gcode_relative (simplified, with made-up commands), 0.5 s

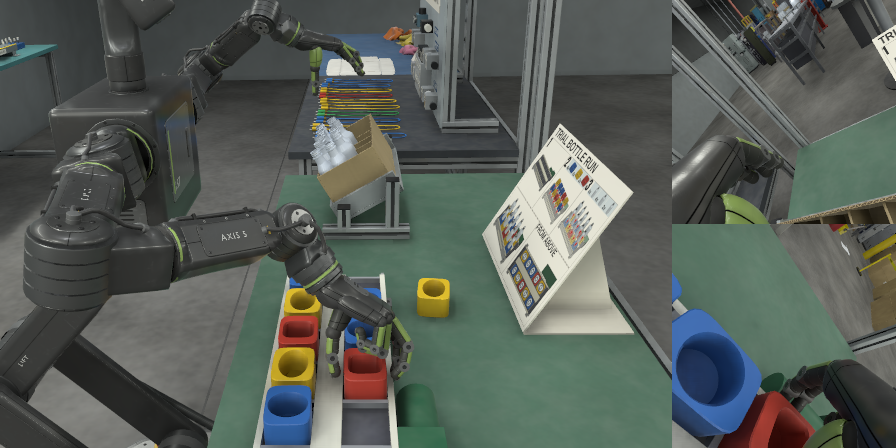R 424 -373 90, 0 -28 -96, 100 1 0, 69, tips 15 5 124, 24 89 125, 7 89 125, -10 41 63, -22 40 55. L 373 414 336, 30 10 -95, -89 -32 -31, 96, tips 15 12 123, 21 -106 124, 4 -106 125, -13 -107 122, -28 -104 102. Base. Camera 412 -1179 654, -3 92 -39, 100 2 -2

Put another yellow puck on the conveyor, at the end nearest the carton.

T1 G91 G1 X-10.9 Y44.9 Z41.9 A0.0 B0.0 C0.0 S68.8
T1 M100 (ring) 0.2 -0.9 2.3
T1 M100 (little) -0.2 -0.4 2.6
